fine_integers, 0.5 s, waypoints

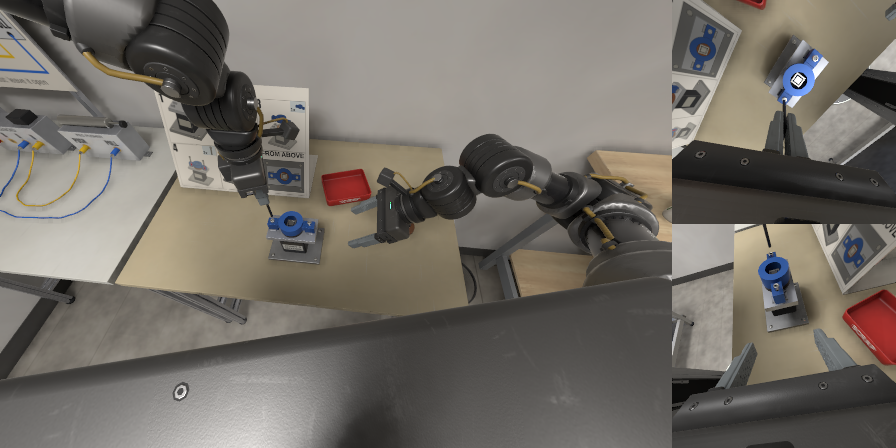R 387 -96 992, 18 71 -68, 97 -25 0, 80. L 440 96 1070, 0 0 -100, -99 -13 0, 5. Base. Head -8 59. Camera 117 -10 1467, 51 -8 -86, -15 -99 0
38676,-9611,99237,-19754,-15317,-8639,8022,43986,9639,107008,-23603,20724,-18,463,0,0,0,-1462,10300

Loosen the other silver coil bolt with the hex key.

38678,-9617,99233,-19756,-15319,-8640,8022,44135,9828,106258,-13271,28480,-7,0,-1,-3,2,-1458,10297
